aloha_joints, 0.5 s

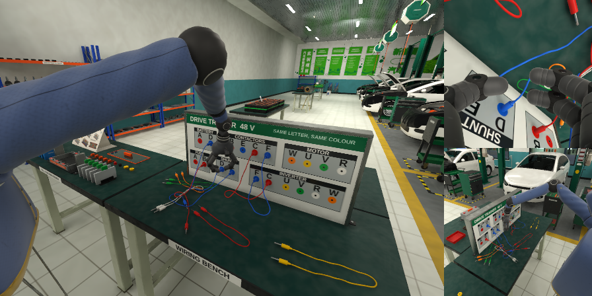R joints 113 5 -127 78 -50 28 10, 907 100 171, 7 15 -99, -93 37 -1, 24, tips 0 -24 158, 15 23 160, -15 23 160. Torso joints 716. Base. Camera 371 -688 642, 53 78 -34, 83 -56 1
[1.975, 0.088, -2.217, 1.361, -0.867, 0.480, 0.170, 0.16, 0.000, -0.024, 0.158, 0.015, 0.023, 0.160, -0.015, 0.023, 0.160, 0.716, 0.000, 0.000, 0.000]

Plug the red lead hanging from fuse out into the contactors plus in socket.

[2.117, 0.093, -2.367, 1.508, -0.699, 0.683, -0.592, 0.16, 0.000, -0.024, 0.158, 0.015, 0.023, 0.160, -0.015, 0.022, 0.160, 0.716, 0.000, 0.000, 0.000]
